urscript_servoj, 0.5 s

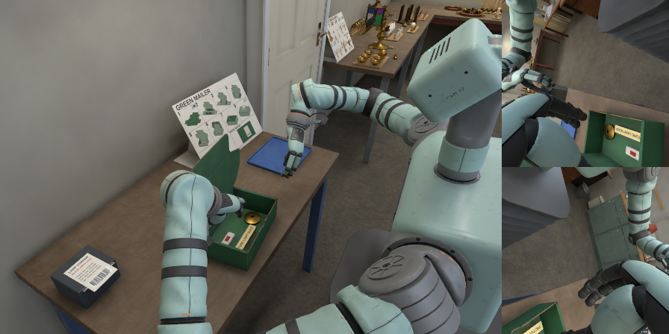R joints 58 65 -35 123 133 -83 -33, 376 -113 271, 27 16 -95, -43 90 3, 41, tips 12 12 105, 18 66 105, 4 66 105. L joints 52 54 -24 115 129 -98 -30, 420 141 270, 35 -16 -92, 41 91 0, 80, tips 12 7 104, 18 -86 105, 4 -85 105. Torso joints 256. Base. Camera 107 577 804, 39 -71 -58, -88 -48 0
servoj([1.0055, 1.1338, -0.6093, 2.1389, 2.3143, -1.4471, -0.5730]) # right
rq_move(126) # right
set_thumb([0.012, 0.012, 0.105]) # right
set_index([0.018, 0.066, 0.105]) # right
set_middle([0.004, 0.066, 0.105]) # right
servoj([0.9138, 0.9472, -0.4104, 2.0132, 2.2544, -1.7106, -0.5309]) # left
rq_move(3) # left
set_thumb([0.012, 0.007, 0.104]) # left
set_index([0.018, -0.086, 0.105]) # left
set_middle([0.004, -0.085, 0.105]) # left
set_torso([0.256])
set_base([0.000, 0.000, 0.0000])

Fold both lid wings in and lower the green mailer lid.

servoj([1.0091, 1.1377, -0.6101, 2.1511, 2.3102, -1.4446, -0.5608]) # right
rq_move(127) # right
set_thumb([0.012, 0.013, 0.105]) # right
servoj([0.9126, 0.9513, -0.4079, 2.0254, 2.2544, -1.7084, -0.5240]) # left
set_index([0.018, -0.086, 0.106]) # left
set_base([0.002, -0.001, -0.0008])
